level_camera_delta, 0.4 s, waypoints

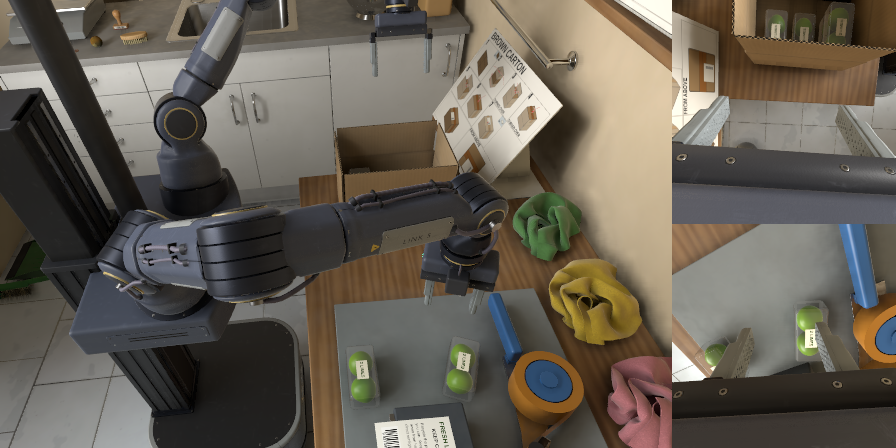R 166 646 451, 0 100 0, 96 0 -27, 63. L 129 504 1007, 2 93 -38, -100 0 -7, 110. Base. Camera 1657, -3 71 71, 100 5 0

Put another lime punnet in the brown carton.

R522525441500505500500 L500500500 B500500500
